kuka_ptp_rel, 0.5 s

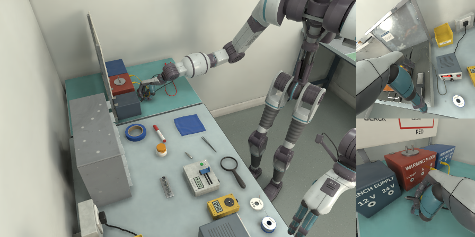R joints -7 28 22 95 3 -51 86, 511 -695 0, 55 7 -83, 13 -99 0, 0, tips 25 44 133, 27 68 136, 9 55 84. L joints 45 38 -14 96 38 -87 14, 755 393 320, 0 0 -100, -100 0 0, 119, tips 21 13 152, 30 -130 154, 6 -130 154. Torso joints 568. Base. Camera 1286 408 1088, -51 -52 -69, -70 71 -2

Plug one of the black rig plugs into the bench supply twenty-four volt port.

R: PTP_REL {A1 3.79, A2 -7.35, A3 1.48, A4 6.04, A5 -13.05, A6 -12.29, A7 7.71}
R: SET_thumb({thumb_x -0.5, thumb_y -3.9, thumb_z 2.5})
R: SET_index({index_x -1.0, index_y 4.4, index_z 2.8})
R: SET_middle({middle_x 0.0, middle_y 0.6, middle_z -3.2})
L: PTP_REL {A1 -0.09, A2 0.00, A3 0.01, A4 -0.16, A5 0.04, A6 0.11, A7 -0.08}
